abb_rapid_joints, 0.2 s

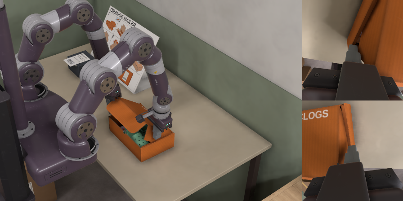R joints -2 36 17 109 30 19 -29, 418 -139 124, 1 16 -99, 5 -99 -16, 0. L joints -6 24 40 104 38 13 -19, 374 124 101, 1 -14 -99, 20 -97 14, 0. Torso joints 794. Base. Camera -429 -1271 1349, 47 65 -60, 81 -58 0
T_ROB_R: MoveAbsJ [-2.3,36.1,17.2,109.2,29.6,19.0,-29.0], vmax, fine, tool0;
T_ROB_R: g_MoveTo 0.0;
T_ROB_L: MoveAbsJ [-6.1,24.3,39.8,104.1,37.7,13.1,-19.1], vmax, fine, tool0;
T_ROB_L: g_MoveTo 0.0;
Set_torso [793.9];
Set_base [0.0,0.0,0.0];

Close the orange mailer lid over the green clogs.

T_ROB_R: MoveAbsJ [-2.9,40.4,13.5,100.2,22.7,26.1,-37.4], vmax, fine, tool0;
T_ROB_L: MoveAbsJ [-6.1,24.3,39.9,104.1,37.8,13.1,-19.2], vmax, fine, tool0;
Set_base [0.0,0.1,0.0];
